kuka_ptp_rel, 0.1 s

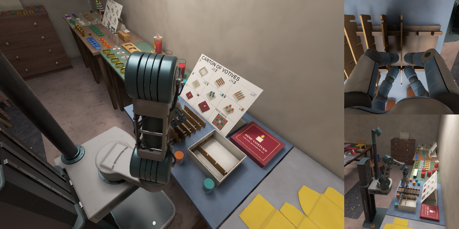R joints 64 -102 5 128 0 47 -92, 362 28 81, 0 0 -100, -64 77 0, 22, tips 0 -21 158, 20 0 158, 0 20 158, -21 0 158. Torso joints 541. Base. Camera 18 -337 694, 48 49 -73, 74 -67 4

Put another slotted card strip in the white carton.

PTP_REL {A1 -0.06, A2 0.05, A3 0.77, A4 0.56, A5 0.02, A6 -1.38, A7 -0.01}
GRIP(21.9)
